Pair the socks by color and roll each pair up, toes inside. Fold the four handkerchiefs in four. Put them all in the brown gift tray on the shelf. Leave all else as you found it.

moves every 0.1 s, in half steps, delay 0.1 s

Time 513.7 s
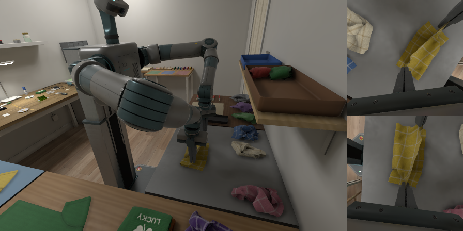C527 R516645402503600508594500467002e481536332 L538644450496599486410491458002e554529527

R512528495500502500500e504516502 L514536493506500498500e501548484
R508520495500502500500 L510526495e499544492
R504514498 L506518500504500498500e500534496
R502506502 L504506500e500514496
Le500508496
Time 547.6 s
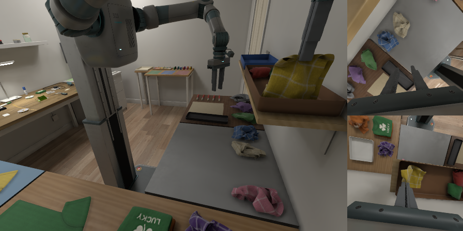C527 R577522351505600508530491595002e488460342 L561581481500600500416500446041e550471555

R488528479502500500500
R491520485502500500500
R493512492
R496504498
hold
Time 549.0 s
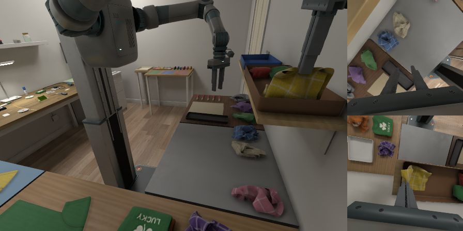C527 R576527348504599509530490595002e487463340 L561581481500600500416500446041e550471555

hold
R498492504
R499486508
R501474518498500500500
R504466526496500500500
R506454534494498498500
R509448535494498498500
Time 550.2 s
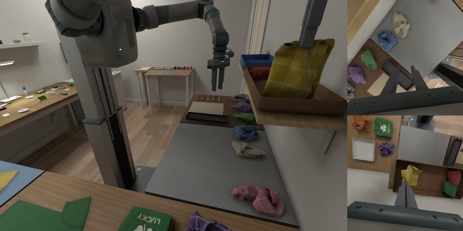C527 R580511360504600503529495596002e492452350 L561581481500600500416500446041e550471555

R512452549496500500500
R512456549496500500500
R512458551
R514458553496500498500
R512460553
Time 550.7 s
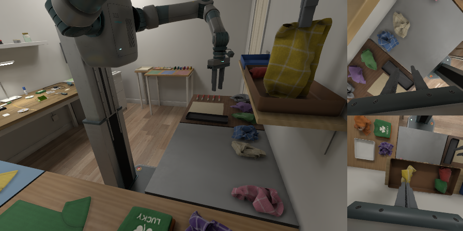C527 R583502369505600501529498596002e495448358 L561581481500600500416500446041e550471555

R514464555
R514472557
R514480559498500500500
R515488563
R517492565
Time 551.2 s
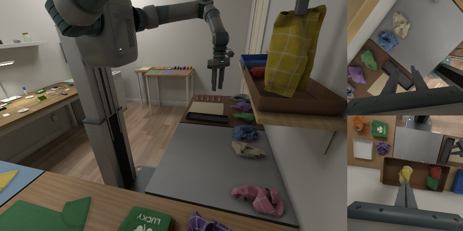C527 R587495381505600499530499596002e500444368 L561581481500600500416500446041e550471555

R517494565
R517496565
R515496563500500498500
R514496559
R512496551
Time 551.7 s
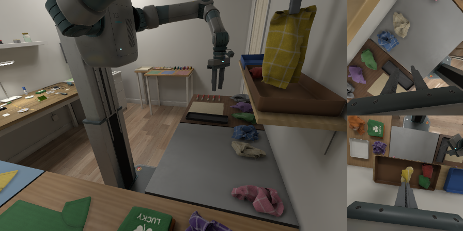C527 R592494397505600499529500596002e506444382 L561581481500600500416500446041e550471555

R507498538
R502498524
R499498512
R496498502
hold
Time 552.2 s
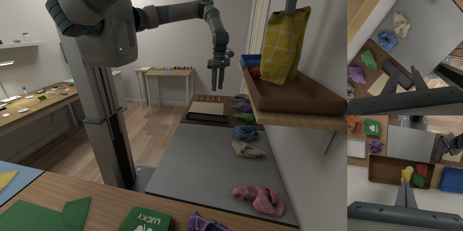C527 R594493405505600498529500596002e508445388 L561581481500600500416500446041e550471555

hold
hold
hold
R492500497
hold
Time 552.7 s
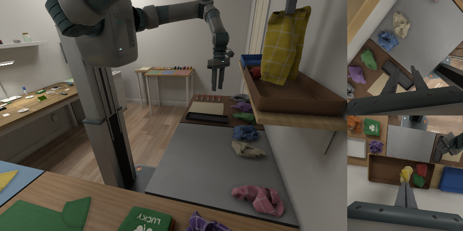C527 R594493404505600499529500596002e508445388 L561581481500600500416500446041e550471555

hold
hold
hold
hold
hold
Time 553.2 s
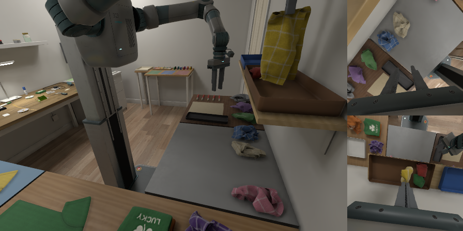C527 R594493404505600499529500596002e508445388 L561581481500600500416500446041e550471555

hold
hold
hold
hold
hold
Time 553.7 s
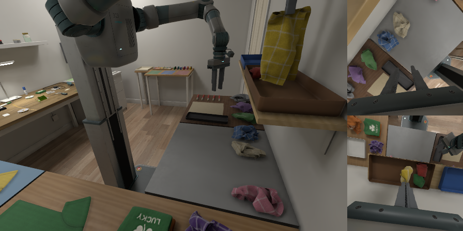C527 R594493404505600499529500596002e508445388 L561581481500600500416500446041e550471555

hold
hold
R494504496
R494510494
R491520491
R491528487
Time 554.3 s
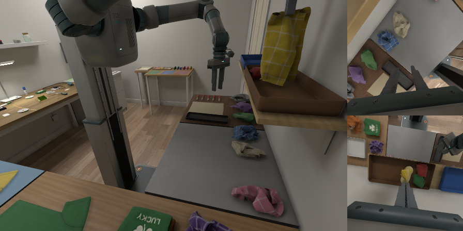C527 R594494404505600498529500596002e508445386 L561581481500600500416500446041e550471555

R489528481502500502500
R486524473
R483516465
R483510461502500500500
R481506457
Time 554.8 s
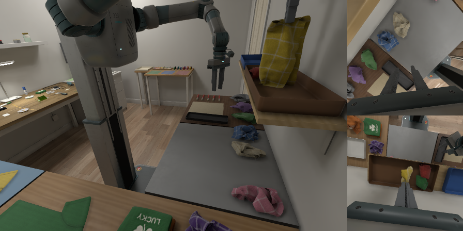C527 R592500399505600499529499596002e506448378 L561581481500600500416500446041e550471555

R481504457504500500500
R481504457e492504474
R483506457e492504478
R483506457502500500500
R483506457
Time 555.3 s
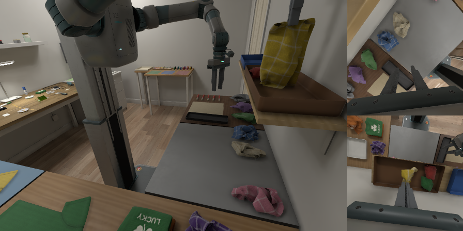C527 R589502389505600501529497596002e503448370 L561581481500600500416500446041e550471555

R483504457502500500500
R481506457
R481506457
R481506457
R483506457502500500500
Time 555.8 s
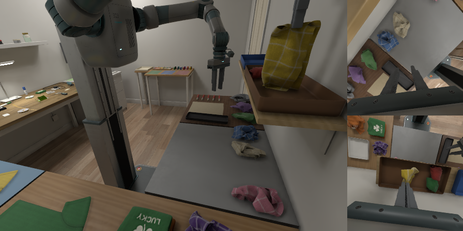C527 R586503380505600503529496596002e499449362 L561581481500600500416500446041e550471555

R483506457
R483506457
R483504459
R483504459
R483504463
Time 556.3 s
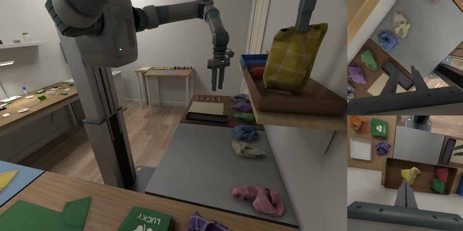C527 R583505370505600504529495595002e495450356 L561581481500600500416500446041e550471555

R486504471
R491502481
R493500490500500500500
hold
hold
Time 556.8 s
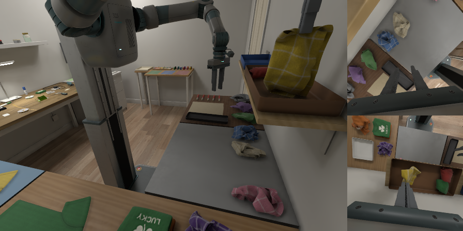C527 R582506365505600504529495595002e494451354 L561581481500600500416500446041e550471555

hold
hold
hold
R498498502
hold
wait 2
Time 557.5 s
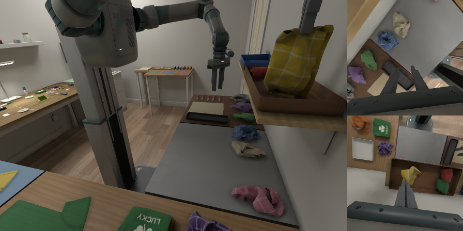C527 R582506365505600504529495595002e494451354 L561581481500600500416500446041e550471555

hold
R496492504
R496484506
R497468514498500498500
R495454518496502498500
R492436525494502498500
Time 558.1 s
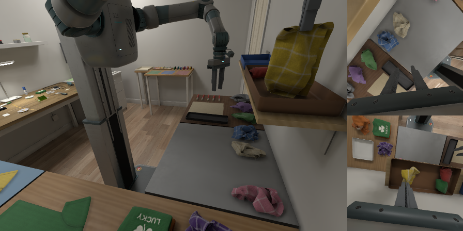C527 R582503366505600503529495595002e494449355 L561581481500600500416500446041e550471555

R488424527492504499500
R480418528492506497500
R472416526494510496500e487450519
R462422523498514494500e476450504
R451434520500518496500
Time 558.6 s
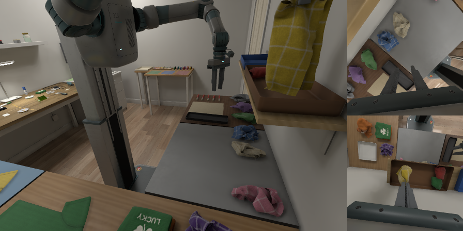C527 R579486372507600498534500594002e491438358 L561581481500600500416500446041e550471555

R441452518502522498500
R433466519502526500500
R425480521502532500500
R418492524504534502500
R413498522504536502500
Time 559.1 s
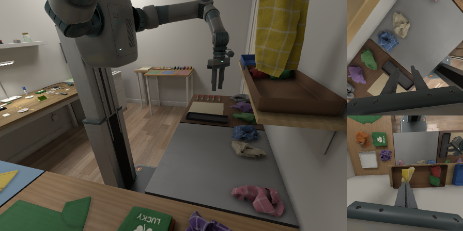C527 R566477376509600496552499586002e480431350 L561581481500600500416500446041e550471555

R413500522506536504500
R415502522506536504500e456486469
R419504522506538504500
R425510519504538502500
R433516515504536502500
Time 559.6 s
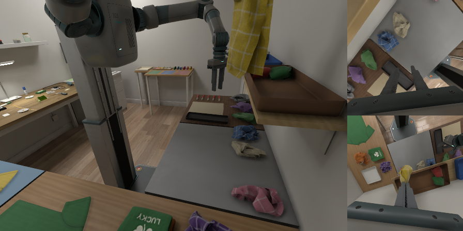C527 R548478381507600498573497568002e468428342 L561581481500600500416500446041e550471555

R442524508504536504500
R450528504504536504500
R456532499502538504500
R460536499502536502500
R462538499502536502500e481506483
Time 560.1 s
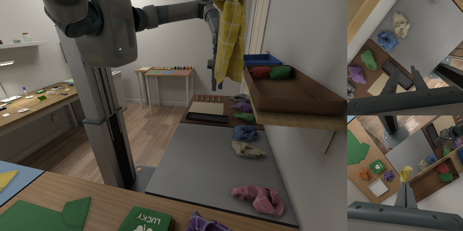C527 R536484382505600498590497544002e462429337 L561581481500600500416500446041e550471555

R462538499502536502500e481506485
R462538499502538502500e481506485
R462538499502538502500e481508483
R464538499502538502500
R464538497502536502500
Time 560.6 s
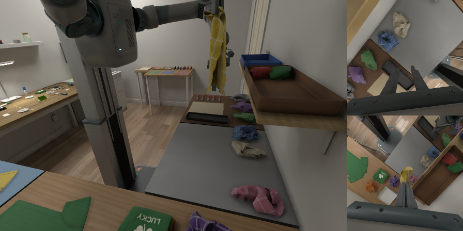C527 R529493382503600498598497517002e456430333 L561581481500600500416500446041e550471555

R464538499502536502500
R464536499502534502500
R474524500502524502500
hold
R494502500500504500500
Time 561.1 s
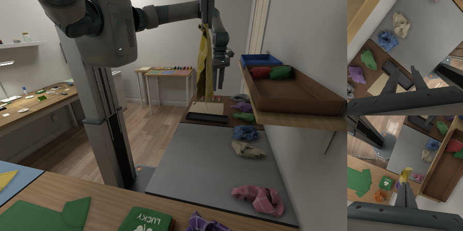C527 R522501381502600499600498493002e453432330 L561581481500600500416500446041e550471555

hold
hold
hold
hold
hold
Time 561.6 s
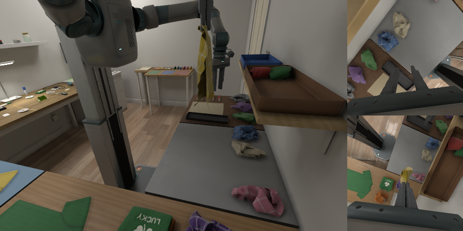C527 R522501381502600499600498492002e453432330 L561581481500600500416500446041e550471554

R486512501500512500500
R476526500500524500500
R466536498500534502500
R464538497500536502500e487506491
R464538497500538502500e487506491
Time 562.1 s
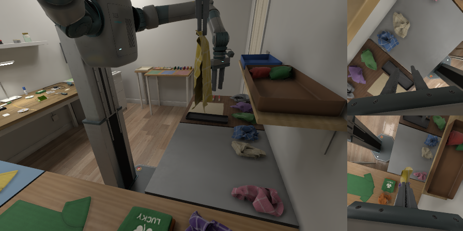C527 R518506380501600499598499478002e450433328 L561581481500600500416500446041e550471555

R464540497502538500500e483508489
R466540496502536500500 L498498502
R466542494502536500500
R466544494500536500500
R468544494500538500500
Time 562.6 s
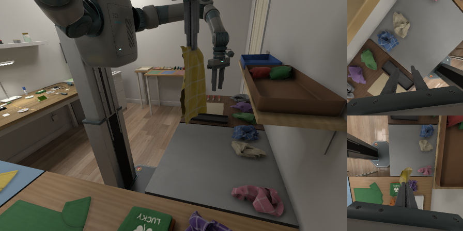C527 R512514379500600500589500454002e446435325 L561581481500600500416500446041e550471555

R467544492500538500500
R468544494500536500500
R465546492500536500500
R468544494500536500500e493538480
R468544494500538500500e492540478
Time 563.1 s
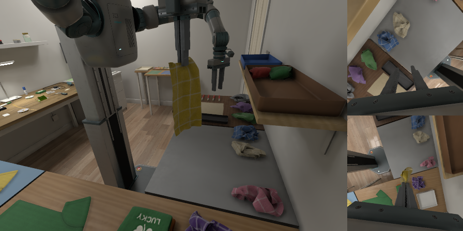C527 R504526377500600500570499429002e442441321 L561581481500600500416500446041e550471555

R468544494500538500500e493538480
R468544494500536500500e491540481
R468546494500536500500e488548479
R467544492500536500500e489548481
R467544492500538500500e487536485
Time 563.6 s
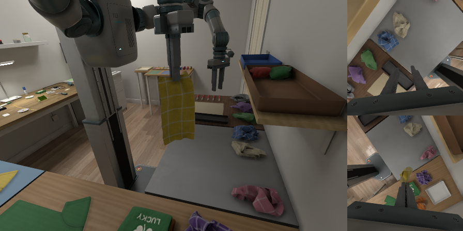C527 R497536375500600500548500412002e439450316 L561581481500600500416500446041e550472555

R468544494500538500500e487530487
R468544496500538500500e489538487
R470542496500536500500e489548485
R474542496500536500500
R476542496500536500500
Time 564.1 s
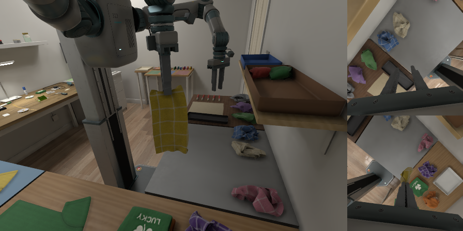C527 R491546374500600500521500402002e435459312 L561581481500600500416500446041e550472555

R476540498500536500500
R476540500500536500500
R476538500500536500500e493534492
R476538500500536500500e491544491
R478538500500536500500
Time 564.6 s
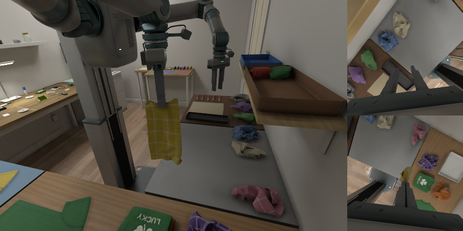C527 R486556373500600500493500400002e433466310 L561581481500600500416500446041e550471555

R480534499500532498500
R484526499500526498500
R488518501500518500500
R492510501500512500500
hold
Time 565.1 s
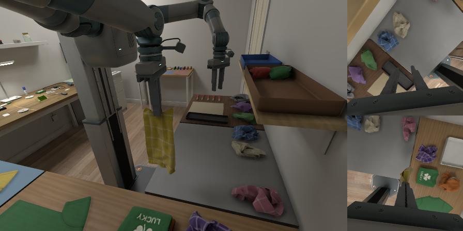C527 R482562372500600500472500404002e431471309 L561581481500600500416500446041e550471555

R496500502
hold
hold
hold
hold
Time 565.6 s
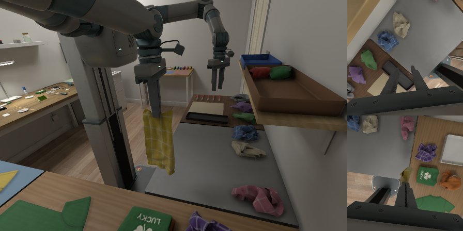C527 R482563372500600500471500404002e430472309 L561581481500600500416500446041e550471555

hold
R500498504
R502498504
hold
hold
hold
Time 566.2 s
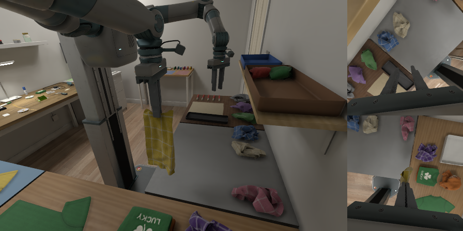C527 R483563372500600500471500404002e431472309 L561581481500600500416500446041e550471555

hold
hold
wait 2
R498506502e508504501 L498506502e500510496
R498518502e508516501 L498518502e500522496
R498534502e508532501 L498534502e500538496
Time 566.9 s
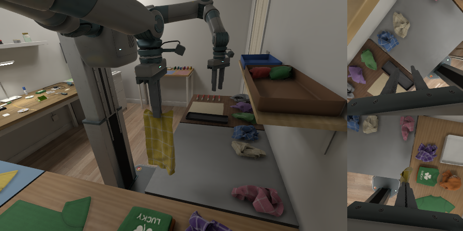C527 R482564373500600500471500404002e431472309 L561582481500600500416500446041e551473554

R498548502e508546501 L498548502e502552494
R498552502e508550501 L498552502e502554496
R498546502e506546502 L498546502e502548496
R498542502e506544502 L498544502e500546496
R496544502e506546502 L498544502e500548494
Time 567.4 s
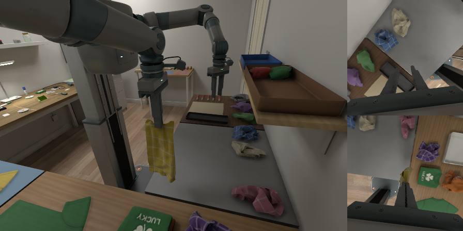C527 R483574373500600500471500404002e432480309 L561592481500600500416500446041e551481554

R496544502e506546502 L496544502e500550496
R498540502e506544502 L498540500e500548496
R500538502e504542502 L498538502e500544498
R498542502e504546502 L498544502e500548496
R498548502e506550502 L498548502e500552496
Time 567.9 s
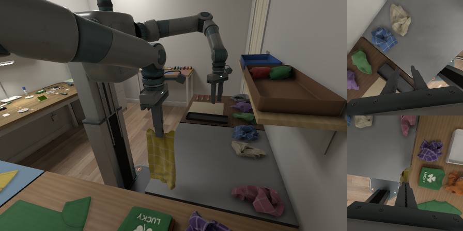C527 R482585373500600500471500404002e432492309 L561603481500600500416500446041e551493554

R498548502e506550502 L498548502e500554498
R498546500e506550502 L498546502e500552496
R498540500e504544502 L498540502e500544496
R498528502e502538502 L498530502e500536498
Re502522502 Le500522498
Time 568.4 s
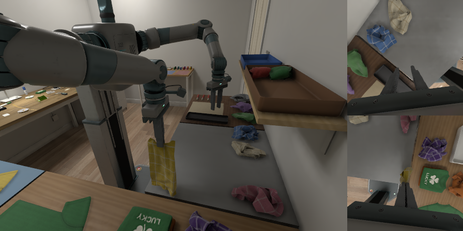C527 R482595373500600500471500404002e432503309 L561613481500600500416500446041e551503554

R498502502
hold
hold
hold
hold
R500502506
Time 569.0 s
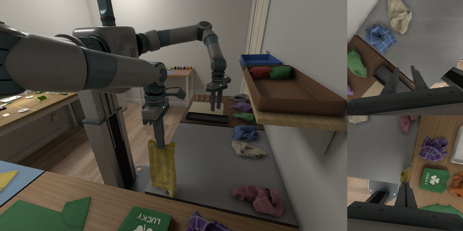C527 R482595373500600500471500404002e431504309 L561614481500600500416500446041e551504554

R503506514
R508514524498502500500
R510522533
R513528541
R516528549498500500500
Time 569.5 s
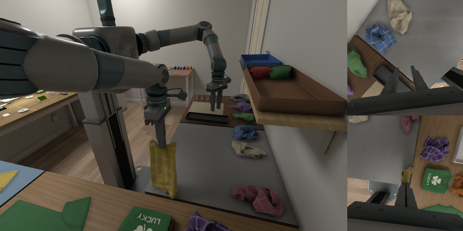C527 R484598377500600499470499405002e440504311 L561614481500600500416500446041e551504554

R516526553498500502500
R516524555496500502500e595504535
R516524555494500502500e595506537
R514524553494500500500e593508545
R514522553494500500500
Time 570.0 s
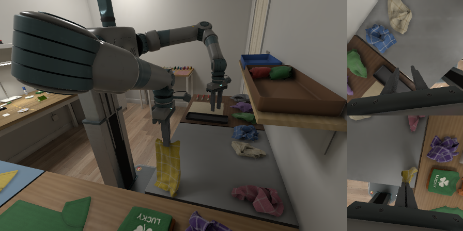C527 R488605388498600496470496405002e460506319 L561614481500600500416500446041e550504555

R514522553494500500500
R514524553494500502500 L498498500
R514526553
R514532549494500500500
R513534545494500500500e568528553
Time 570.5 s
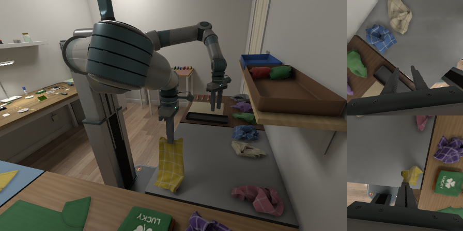C527 R491610399497600492470491405002e478511330 L561614481500600500416500446041e550504555

R511538543494500500500e564530554
R511540543e556530552
R511540543496500502500e554536552 Le500506500
R511540541494500502500e550538553
R511540541e546540555
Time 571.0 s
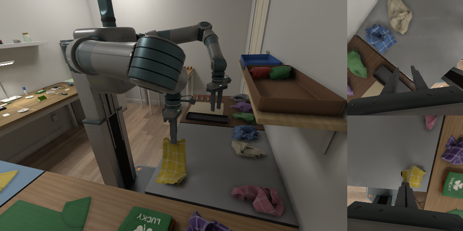C527 R494619409496599488471487405002e491518342 L561614481500600500416500446041e550504555

R511540541494500500500e544538555
R511542541494500500500e542538555
R511538541494500500500e538538555
R511540541e534536556
R511540541496502500500e532534556
